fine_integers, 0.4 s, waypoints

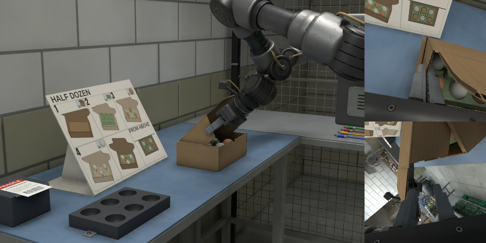R 528 -135 1043, -8 90 -43, -33 -43 -84, 28. L 539 100 981, 76 8 -65, 11 -99 2, 2. Base. Camera -229 1340 1308, 57 -80 -20, -82 -58 0
52808,-13453,104304,-20033,2919,3027,2785,53869,10014,98143,-28193,-1688,-12984,186,0,0,0

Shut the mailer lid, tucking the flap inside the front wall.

53002,-13426,105436,-17536,3383,5517,2785,53899,10046,98043,-28228,-1718,-12897,0,-2,0,4
